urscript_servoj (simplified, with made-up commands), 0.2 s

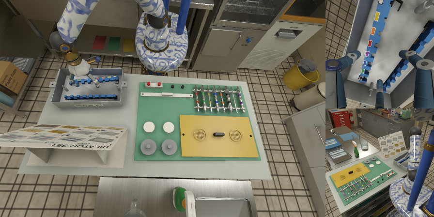R joints 35 32 -18 102 11 48 -59, 362 -348 64, -2 0 -100, 100 1 -2, 99, tips 0 -57 147, 50 29 147, -50 29 147. Torso joints 583. Base. Camera 811 1 732, -42 7 -91, -2 100 8
servoj([0.6074, 0.5647, -0.3110, 1.7869, 0.1976, 0.8378, -1.0219])
rq_move(77)
set_thumb([0.000, -0.057, 0.147])
set_index([0.050, 0.029, 0.147])
set_middle([-0.050, 0.029, 0.147])
set_torso([0.583])
set_base([0.000, 0.000, 0.0000])

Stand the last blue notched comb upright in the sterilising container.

servoj([0.6141, 0.5903, -0.3023, 1.7953, 0.2069, 0.8042, -1.0284])
rq_move(76)
set_index([0.051, 0.029, 0.147])
set_middle([-0.049, 0.028, 0.147])
set_base([0.000, 0.000, 0.0004])
